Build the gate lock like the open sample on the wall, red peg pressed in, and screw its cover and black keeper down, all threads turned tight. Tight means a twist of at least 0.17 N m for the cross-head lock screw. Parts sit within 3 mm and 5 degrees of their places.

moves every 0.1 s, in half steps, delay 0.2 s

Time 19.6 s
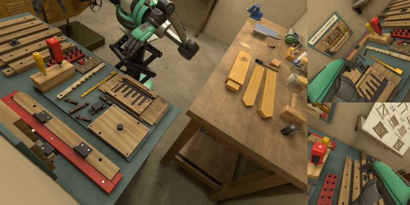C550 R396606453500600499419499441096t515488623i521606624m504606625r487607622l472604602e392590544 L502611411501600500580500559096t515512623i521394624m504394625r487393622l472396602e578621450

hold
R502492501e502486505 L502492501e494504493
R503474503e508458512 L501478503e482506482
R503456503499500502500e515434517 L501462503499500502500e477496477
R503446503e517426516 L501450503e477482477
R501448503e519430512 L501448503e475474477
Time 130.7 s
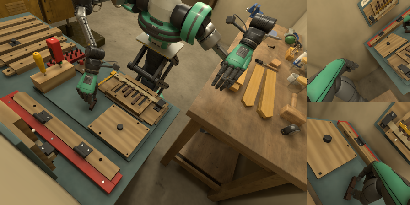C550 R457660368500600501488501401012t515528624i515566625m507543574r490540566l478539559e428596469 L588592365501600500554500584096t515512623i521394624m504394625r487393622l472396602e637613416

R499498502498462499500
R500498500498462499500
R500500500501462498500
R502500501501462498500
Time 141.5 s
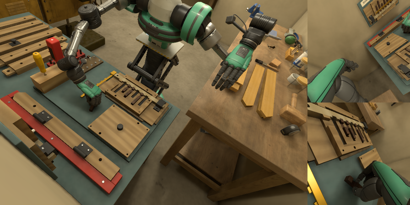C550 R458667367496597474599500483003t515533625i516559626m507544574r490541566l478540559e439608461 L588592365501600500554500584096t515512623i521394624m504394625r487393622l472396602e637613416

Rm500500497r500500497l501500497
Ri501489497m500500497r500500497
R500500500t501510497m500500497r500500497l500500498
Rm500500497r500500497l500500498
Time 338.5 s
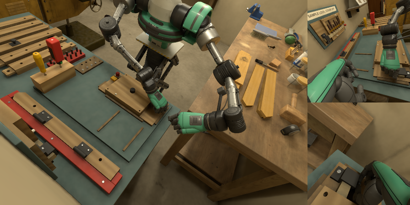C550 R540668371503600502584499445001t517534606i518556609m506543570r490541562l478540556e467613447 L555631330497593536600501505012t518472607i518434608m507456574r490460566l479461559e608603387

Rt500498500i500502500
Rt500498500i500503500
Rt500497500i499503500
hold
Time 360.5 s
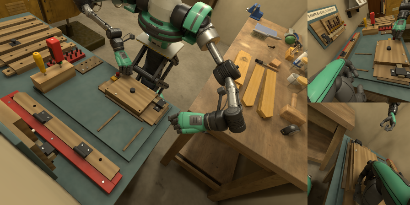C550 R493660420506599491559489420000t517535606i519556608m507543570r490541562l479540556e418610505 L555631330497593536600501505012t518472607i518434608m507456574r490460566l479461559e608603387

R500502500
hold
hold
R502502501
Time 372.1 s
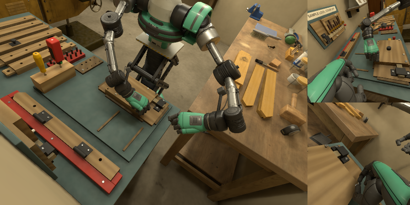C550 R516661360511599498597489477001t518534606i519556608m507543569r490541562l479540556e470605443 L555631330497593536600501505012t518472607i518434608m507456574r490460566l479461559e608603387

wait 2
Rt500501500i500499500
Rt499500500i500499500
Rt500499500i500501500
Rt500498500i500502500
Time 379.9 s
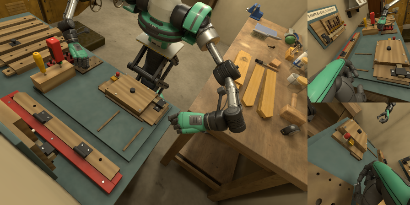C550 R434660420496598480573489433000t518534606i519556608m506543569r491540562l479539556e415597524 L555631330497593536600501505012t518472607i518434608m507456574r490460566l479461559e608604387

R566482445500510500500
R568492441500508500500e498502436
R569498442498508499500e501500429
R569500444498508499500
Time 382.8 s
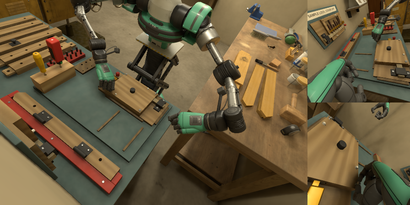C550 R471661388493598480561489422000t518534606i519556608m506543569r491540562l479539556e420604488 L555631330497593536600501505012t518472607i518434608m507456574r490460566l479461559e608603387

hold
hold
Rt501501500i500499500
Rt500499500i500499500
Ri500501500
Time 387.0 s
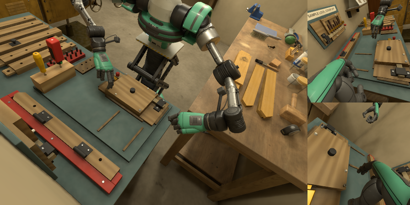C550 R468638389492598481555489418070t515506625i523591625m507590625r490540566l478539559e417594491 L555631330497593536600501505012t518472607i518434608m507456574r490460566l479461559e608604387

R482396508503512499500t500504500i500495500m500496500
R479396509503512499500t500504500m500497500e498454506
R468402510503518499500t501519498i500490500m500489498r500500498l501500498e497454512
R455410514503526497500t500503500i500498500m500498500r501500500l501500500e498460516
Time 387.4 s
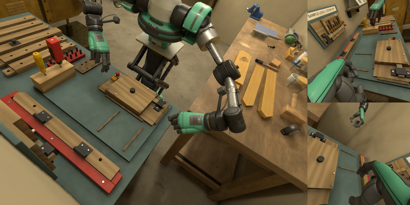C550 R464618391491598483549489413059t515510625i523585625m507584625r490540566l478539559e416586493 L555631330497593536600501505012t518472607i518434608m507456574r490460566l479461559e608604387

R443428517506532496500t500495500m500503500l500500501
R438446520506534496500m500505501r500500501
R435466521506536496500
R435484521504538495500
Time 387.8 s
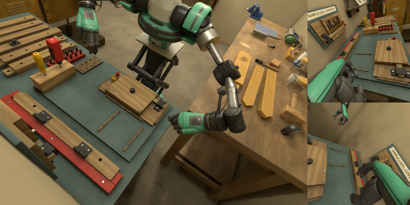C550 R453601395491599488528491404056t515512624i523583625m507583625r490540566l479539560e415579497 L555631330497593536600501505012t518472607i518434608m507456574r490460566l479461559e608604387

R435494521503538497500
R435498521503536497500
R435500521504536495500
R435504521504536495500e498494525
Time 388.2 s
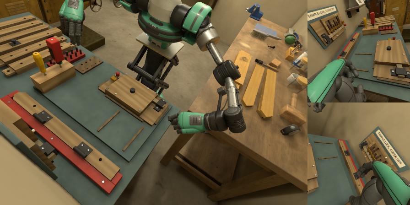C550 R438599400492599493500493400058t515510624i523583625m507583625r490540566l478539560e414578504 L555631330497593536600501505012t518472607i518434608m507456574r490460566l479461559e608604387

R435508521502536494500
R434512523502538494500
R434522523502538494500
R435528521502536494500
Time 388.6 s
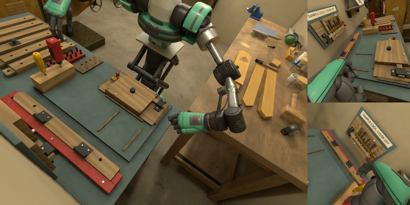C550 R422602406496600497468496405058t515510624i523583625m507583625r490540566l478539560e414578509 L555631330497593536600501505012t518472607i518434608m507456574r490460566l479461559e608603387

R444532520502530494500
R454532516502526496500
R468524510501520498500
R480516507500512500500
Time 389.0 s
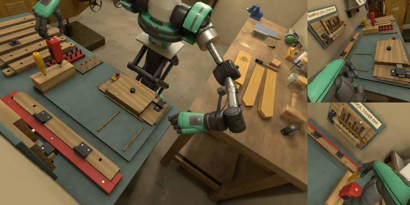C550 R412608409500600499449499414058t515510624i523583625m507583625r490540566l478539560e413580513 L555631330497593536600501505012t518472607i518434608m507456574r490460566l479461559e608603387

R490508504500506500500
hold
R500500500
hold
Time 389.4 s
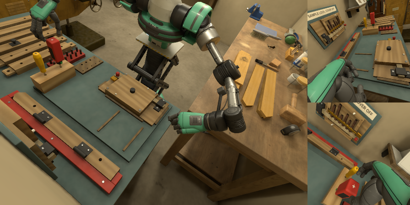C550 R409610410500600499444499417058t515510624i523583625m507583625r490540566l478539560e413581514 L555631330497593536600501505012t518472607i518434608m507456574r490460566l479461559e608603387

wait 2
R502518501498498499500
R501538503498496499500
R501548503
R501546503e500508511
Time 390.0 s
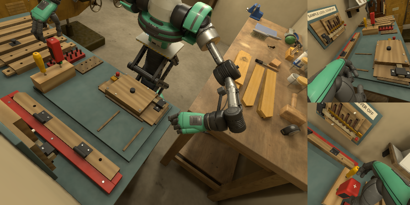C550 R409614410501600498446499416058t515510624i523583625m507583625r490540566l478539560e413583515 L555631330497593536600501505012t518472607i518434608m507456574r490460566l479461559e608603387

R502534501e500500504
R502518501e500500504
Re500504500
hold
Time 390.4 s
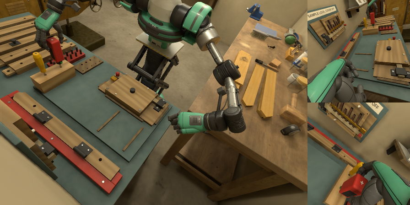C550 R409622410501600498446499416058t515510624i523583625m507583625r490540566l478539560e413584516 L555631330497593536600501505012t518472607i518434608m507456574r490460566l479461559e608603387

hold
hold
R500500500t500504500i500497500m500497500
Rt500506500i500495500m500495500
Rt500506500m500495500
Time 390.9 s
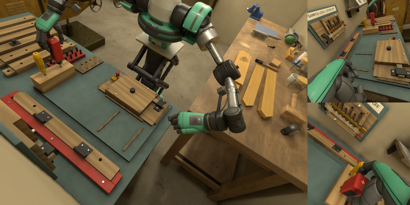C550 R409622410501600498446499416058t515511624i523583625m507583625r490540566l478539560e413584516 L555631330497593536600501505012t518472607i518434608m507456574r490460566l479461559e608603387

Rt500505500i500495500m500495500
Rt500504500i500495500m500495500
Rt500504500i500495500m500495500
Rt500504500i500495500m500495500
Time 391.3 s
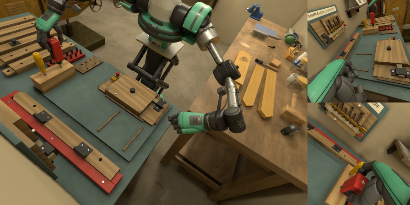C550 R409622410501600498446499416045t515517624i523577625m507577625r490540566l478539560e413584516 L555631330497593536600501505012t518472607i518434608m507456574r490460566l479461559e608603387

Rt500499500i500495500m500495500
Rt500505499i500498499m500497499
Rt501517497i500494499m500494498r500500498l501500498
Rt502528493i499490498m499490496r500500497
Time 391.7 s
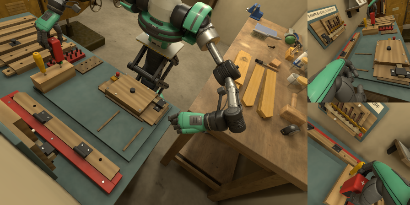C550 R409622410501600498446499416040t515517625i523572626m507572626r490540566l478539560e413584516 L555631330497593536600501505012t518472607i518434608m507456574r490460566l479461559e608603387

Rt502529491i499488497m499487495r500500497l501500497
Rt502529492i499485497m499485495r500500497
Rr500500497l501500498
Rr500500497l500500498
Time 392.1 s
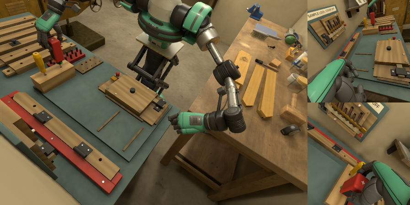C550 R409622410501600498446499416036t515521624i524573625m506573625r490540563l479539557e413584516 L555631330497593536600501505012t518472607i518434608m507456574r490460566l479461559e608603387

Rt503529491i498485496r500500497l500500498
hold
Rr500501497l500501498
R500496500
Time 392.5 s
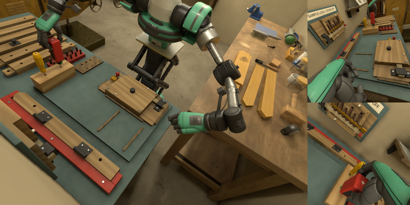C550 R409622410501600498446499416036t515521624i523572625m506572625r490540559l479539554e413584516 L555631330497593536600501505012t518472607i518434608m507456574r490460566l479461559e608603387

R500484500
R500470500r500501499l500501498
R500454500
R500444500
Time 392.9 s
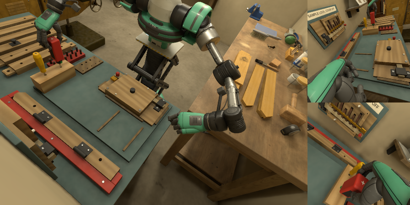C550 R409620410501600498446499416036t515521624i523572625m506572625r490541557l478541552e413584516 L555631330497593536600501505012t518472607i518434608m507456574r490460566l479461559e608603387

R500440500r499501499
R500442500
R500450500
R500460500
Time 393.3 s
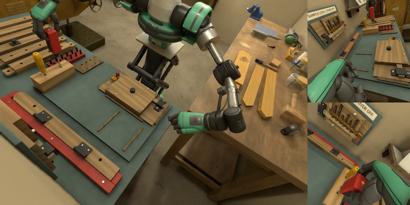C550 R409608410501600498446499416036t515521624i523572625m506572625r490542556l478541551e413581514 L555631330497593536600501505012t518472607i518434608m507456574r490460566l479461559e608603387

R500476500
hold
hold
hold
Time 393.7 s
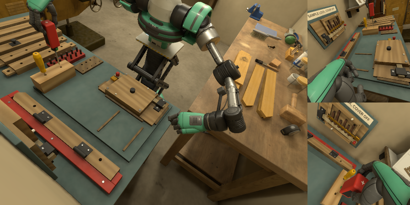C550 R409603410501600498446499416036t515521624i523572625m506572625r490542556l478541551e413579513 L555631330497593536600501505012t518472607i518434608m507456574r490460566l479461559e608603387

hold
hold
R501498503
hold
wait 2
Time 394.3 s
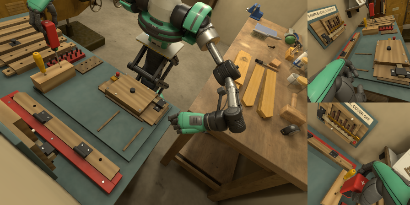C550 R409603410501600498446499416036t515521624i523572625m506572625r490542556l478541551e413579513 L555631330497593536600501505012t518472607i518434608m507456574r490460566l479461559e608603387

R516488494500496500500e501488492
R534480486503492499500
R565486479503486499500
R591498473500480500500
R602504469500476500500
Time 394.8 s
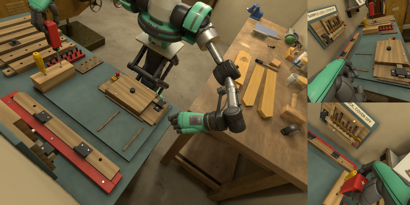C550 R414601408501600499449500414036t515521624i523572625m506572625r490542556l478541551e414577510 L555631330497593536600501505012t518472607i518434608m507456574r490460566l479461559e608603387

R602504469500476500500e505494457
R602504469498476499500e508490456
R602504469498476499500e510494450
R602504469500476500500e512496444
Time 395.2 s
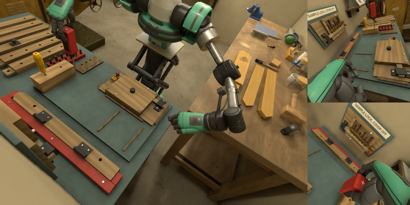C550 R436602401501600500465500406036t515521624i523572625m506572625r490542556l478541551e415576500 L555631330497593536600501505012t518472607i518434608m507456574r490460566l479461559e608603387

R601506470500476500500e516496442
R597504471500478500500e519494443
R589504472501480498500e520496446
R574508479499484497500e517498459
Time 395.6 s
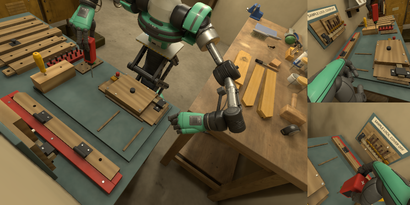C550 R458604394501600500483500401036t515521624i523572625m506572625r490542556l478541551e418575488 L555631330497593536600501505012t518472607i518434608m507456574r490460566l479461559e608604387

R551516487498488499500e511506472
R525512491e505504487
R507514499500498500500e502504494
R501508503
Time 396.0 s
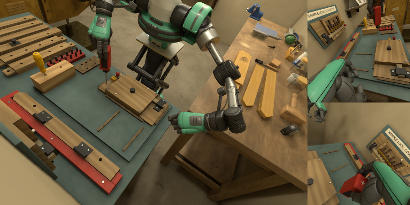C550 R472606390501600500494500400036t515521624i523572625m506572625r490542556l478541551e421576481 L555631330497593536600501505012t518472607i518434608m507456574r490460566l479461559e608603387

hold
hold
R500496500
hold
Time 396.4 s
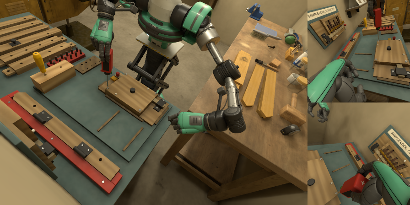C550 R472608390501600500494500400036t515521624i523572625m506572625r490542556l478541551e421576481 L555631330497593536600501505012t518472607i518434608m507456574r490460566l479461559e608603387

R500500500
R503502499
R503502499t502529491r500501500
R500500500
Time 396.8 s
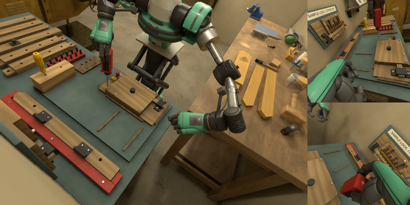C550 R472609389501600500494500400036t515521624i523572625m506572625r490542556l478541551e421576480 L555631330497593536600501505012t518472607i518434608m507456574r490460566l479461559e608603387

hold
R500498500
hold
hold
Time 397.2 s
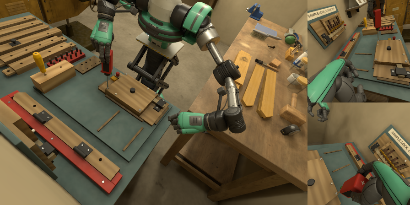C550 R472609389501600500494500400036t515521624i523572625m506572625r490543556l478541551e421577480 L555631330497593536600501505012t518472607i518434608m507456574r490460566l479461559e608603387

R501500503
R501502503
R501504503
R501504503
hold
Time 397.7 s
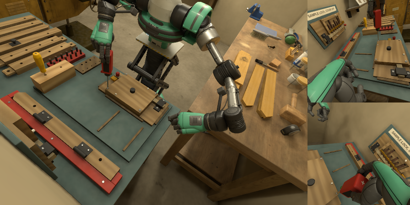C550 R473610389501600500494500400036t515521624i523572625m506572625r490543556l478541551e421577480 L555631330497593536600501505012t518472607i518434608m507456574r490460566l479461559e608603387

R500498500
hold
hold
R502504501
R502508501
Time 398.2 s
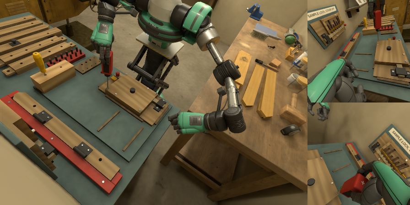C550 R473611389501600500494500400036t515521624i523572625m506572625r490543556l478541551e421577480 L555631330497593536600501505012t518472607i518434608m507456574r490460566l479461559e608603387

R501510503
R499514502
hold
R498514499
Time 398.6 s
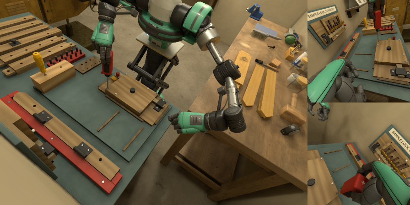C550 R473611389501600499494499400036t514521624i523572625m506572625r490543556l478541551e421578480 L555631331497593536600501505012t518472607i518434608m507456574r490460566l479461559e608603387

hold
hold
hold
R499512502
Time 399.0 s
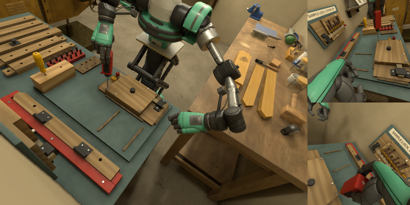C550 R473612389501600499494499400036t513521624i523571625m506572625r490543556l478541551e421578480 L555631330497593536600501505012t518472607i518434608m507456574r490460566l479461559e608603387

hold
Rt505529492
hold
R498514499
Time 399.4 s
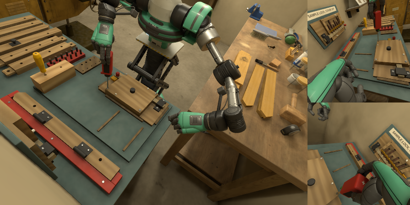C550 R473612389501600499494499400036t513521624i523571625m506572625r490543556l478541551e421578480 L555631330497593536600501505012t518472607i518434608m507456574r490460566l479461559e608603387

hold
hold
Rt506529492
hold
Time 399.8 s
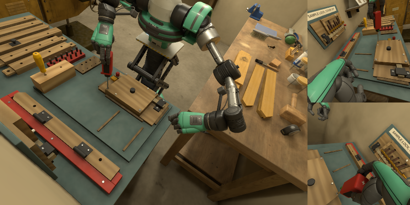C550 R473612389501600499494499400036t513521624i523571625m506572625r490543556l478541551e421578480 L555631331497593536600501505012t518472607i518434608m507456574r490460566l479461559e608603387

hold
R499512502
hold
R499514502
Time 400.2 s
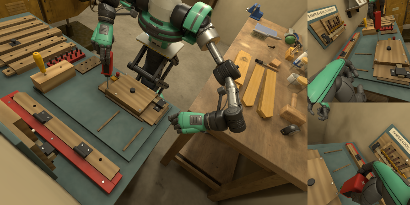C550 R473612389501600499494499400036t515521624i523572625m506572625r490543556l478541551e421578480 L555631330497593536600501505012t518472607i518434608m507456574r490460566l479461559e608603387

hold
hold
hold
hold
